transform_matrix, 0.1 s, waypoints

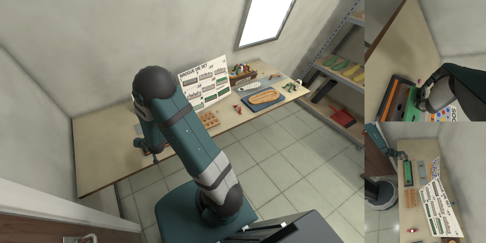R 493 172 870, 50 -28 -82, 49 87 0, 16, tips 15 24 124, 15 66 126, 6 44 74. Base. Head -23 52. Camera 9 144 1621, 57 -24 -79, -38 -92 0
matrix: -0.718 0.487 0.497 0.493 0.398 0.873 -0.281 0.172 -0.571 -0.004 -0.821 0.870; gripper: 0.016; thumb: 0.015 0.024 0.124; index: 0.015 0.066 0.126; middle: 0.006 0.044 0.074
base: 0.000 0.000 0.000
head: -0.395 0.907

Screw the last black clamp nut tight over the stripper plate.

matrix: -0.718 0.488 0.497 0.493 0.398 0.873 -0.282 0.172 -0.571 -0.005 -0.821 0.870; gripper: 0.012; thumb: 0.015 0.027 0.124; index: 0.016 0.063 0.125; middle: 0.006 0.043 0.073
head: -0.393 0.908
